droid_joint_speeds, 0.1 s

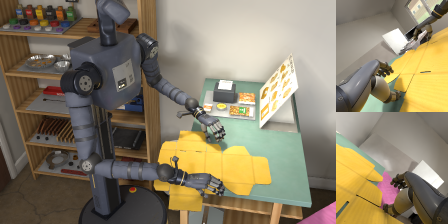R joints 17 18 -28 85 27 -20 -4, 633 -90 870, 51 26 -82, 73 36 57, 60, tips 15 10 124, 21 84 125, 4 84 125, -12 85 122, -27 87 109. L joints -20 30 -6 114 37 -17 -12, 466 222 874, 53 -20 -82, -77 29 -57, 58, tips 16 -12 124, 21 -84 126, 4 -84 125, -12 -85 122, -27 -87 109. Torso joints 775. Base. Camera 1106 -1072 1951, -49 69 -54, 83 56 -2

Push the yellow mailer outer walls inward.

[-0.09, -0.03, 0.05, 0.11, -0.09, -0.06, 0.01, 0.38, 0.000, 0.000, 0.000, 0.000, 0.000, 0.000, 0.000, 0.000, 0.000, 0.000, 0.000, 0.000, 0.000, 0.000, 0.000, -0.01, 0.06, -0.06, 0.03, 0.04, 0.02, 0.00, 0.32, 0.000, 0.000, 0.000, 0.000, 0.000, 0.000, 0.000, 0.000, 0.000, 0.000, 0.000, 0.000, 0.000, 0.000, 0.000, 0.000, 0.000, 0.000, 0.00]
